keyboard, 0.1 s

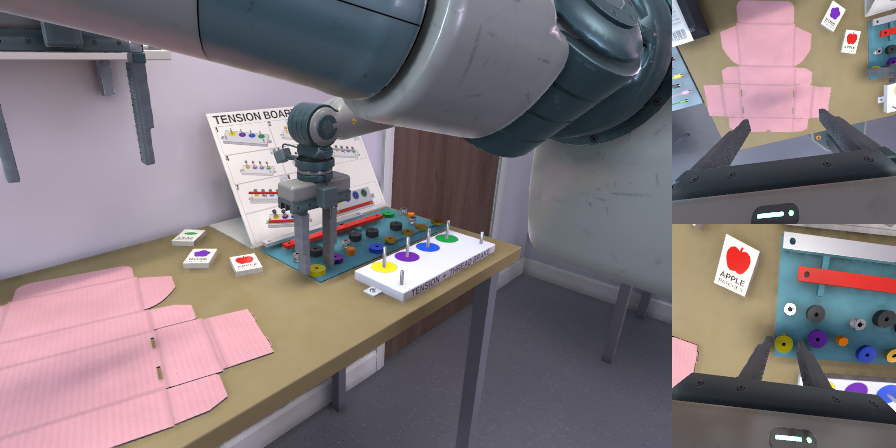R -37 360 751, 0 100 0, 77 0 63, 46. L -293 109 501, 0 100 0, 80 0 60, 128. Base. Camera 380, 0 35 94, 100 0 0

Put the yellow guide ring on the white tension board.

-
